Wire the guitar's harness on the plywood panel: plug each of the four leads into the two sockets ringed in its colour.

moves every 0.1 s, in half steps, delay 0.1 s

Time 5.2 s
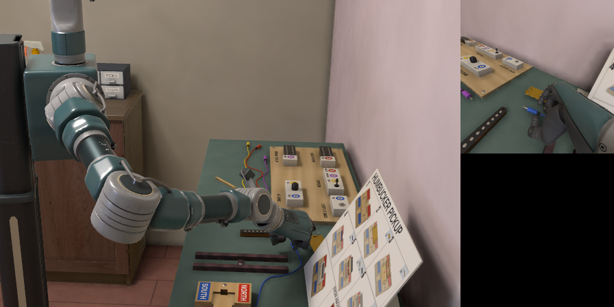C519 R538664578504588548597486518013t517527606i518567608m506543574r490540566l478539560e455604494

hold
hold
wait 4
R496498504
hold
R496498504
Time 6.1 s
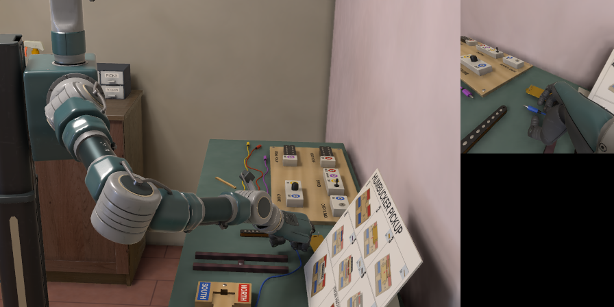C519 R538665578503587548597486518013t517527607i518567608m506543574r490540566l478539560e455604494

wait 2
R506506506500504500500
R515516511500506500500
R515526513500506500500
R509528509500504500500
R502524504
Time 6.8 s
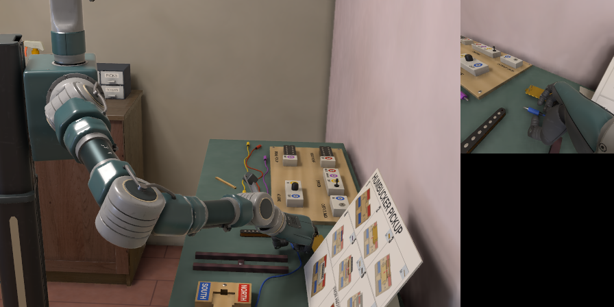C519 R540668580505587548598486515013t517527607i518567608m506543574r490540566l478539560e457608496

R498514502
R496512502
hold
hold
R496506502t499501502i500497500
R494504502t499504501i500495500
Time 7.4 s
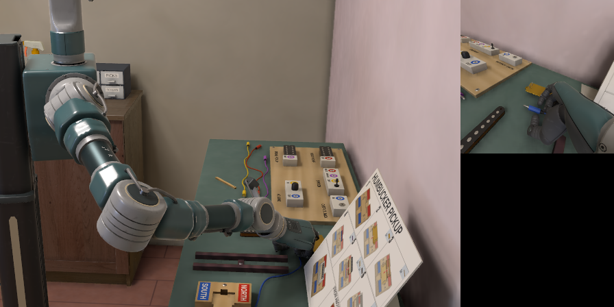C519 R541670580505587549598486514012t519528605i518567608m506543574r490540566l478539560e457609497

hold
Ri501495500
Rt499502501i501495500
Rt499502501i501495500
Rt498502501i500495500
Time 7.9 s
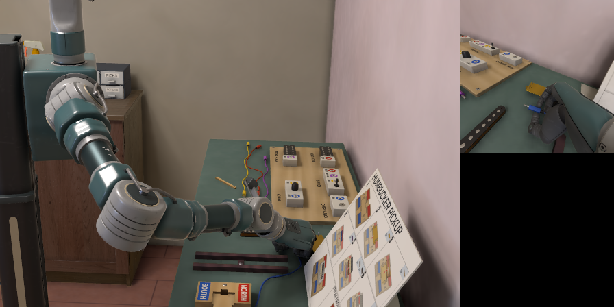C519 R540670580505587548598487514005t519532606i518560608m506543574r490540566l478539560e457609497

Rt498503501i500495500
Rt499503501i500497500
Rt499502499i501496497r500500499
Rt501511493i503487491m500500498r500500497l501500498
Rt502519488i505481485m500500497
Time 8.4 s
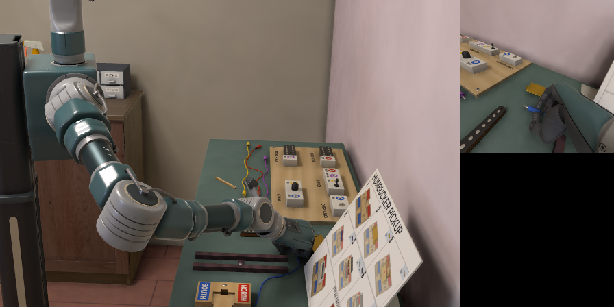C519 R540670580505587548598486514000t519535606i519556609m506543574r490540566l478539560e457609497

Rt502522486i505479484m500500497r500500497l501500497
Rt502523486i505478484m500500497r500500497
Rm500500497r500500497l501500497
Ri505478483m500500497r500500497
Rm500500497r500500497l500500498
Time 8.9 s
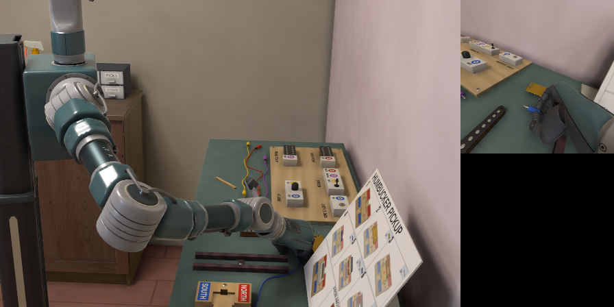C519 R540670580505587548598486514000t519535606i519555608m506543570r490540562l479539556e457609497

R496502502m500500497r500501497l500500498
R490494503
R483480507500502500500m500500497r500501498l500501498
R475462510504506506500t502521486i505480484
R469452514507512513500t502517489i504483488m500501497r500501498l500501498
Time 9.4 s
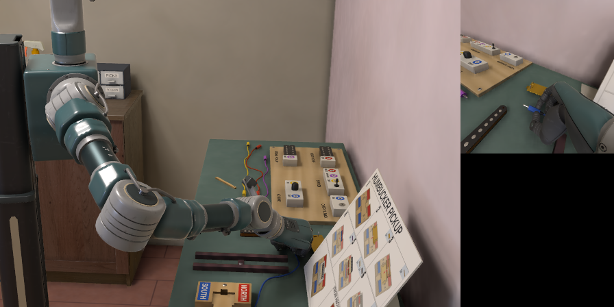C519 R539669580505587548598487514000t519536606i519555608m506543565r490541558l479540553e456609496

R471450516513518519500t501513493i503487492r500501498l500501498
R474456522516522525500t500510494i502489493
R480462523518524527500m500501499r499501499l500501499
R482468523518524529500r499502500
R486474521518524529500
